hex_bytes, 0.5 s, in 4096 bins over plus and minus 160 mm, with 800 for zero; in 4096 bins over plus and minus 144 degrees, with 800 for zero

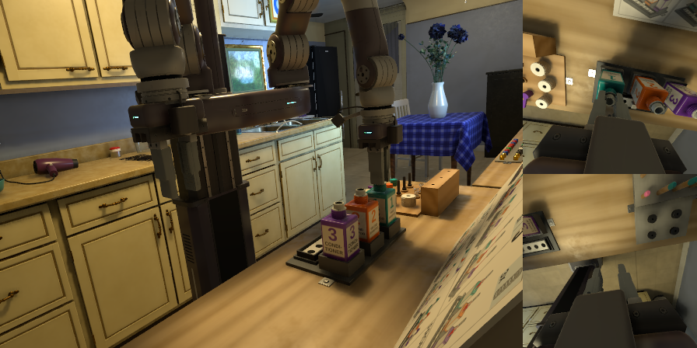R -134 118 485, 0 100 1, -68 1 -74, 30. L 240 209 727, 0 100 0, -67 0 -74, 18. Base. Camera 347, -3 23 97, 99 11 0

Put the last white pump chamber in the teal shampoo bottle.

800800800800800800AE18008047FF800800800A6D800800800
